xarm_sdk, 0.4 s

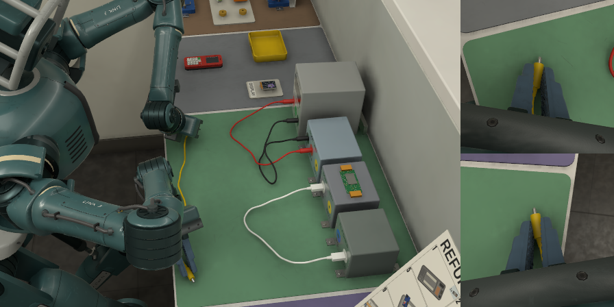R 337 -272 817, 23 -63 -74, -94 -35 0, 10. L 374 157 817, 34 57 -74, 87 -50 1, 11. Base. Camera 350 -970 1849, 8 70 -71, 99 -12 -1
right.set_servo_cartesian([336.9, -271.6, 817.0, -179.8, -42.0, -69.8])
right.set_gripper_position(81)
left.set_servo_cartesian([374.1, 156.6, 816.9, 179.0, -41.9, 60.6])
left.set_gripper_position(81)
base.move(0.0, 0.0, 0.0)

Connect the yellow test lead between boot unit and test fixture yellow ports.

right.set_servo_cartesian([365.8, -261.2, 839.4, -179.8, -41.9, -58.5])
right.set_gripper_position(0)
left.set_servo_cartesian([398.8, 135.0, 843.1, 178.8, -41.8, 51.3])
left.set_gripper_position(0)
